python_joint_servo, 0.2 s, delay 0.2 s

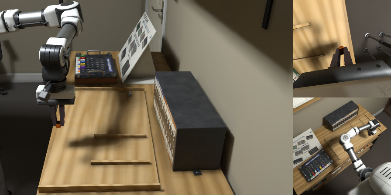R joints -4 100 96 97 81 83 -8, 618 -371 906, 0 0 -100, -99 -10 0, 12. Torso joints 627. Base. Camera 874 -1287 1462, 2 89 -45, 100 0 5
arm.servo_j([-0.066, 1.751, 1.677, 1.696, 1.408, 1.444, -0.141])
arm.gripper.move(0.012)
torso.move(0.627)
base.move(0.000, 0.000, 0.000)

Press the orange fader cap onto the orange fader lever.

arm.servo_j([-0.396, 1.793, 1.662, 1.988, 1.397, 1.402, -0.421])
arm.gripper.move(0.000)
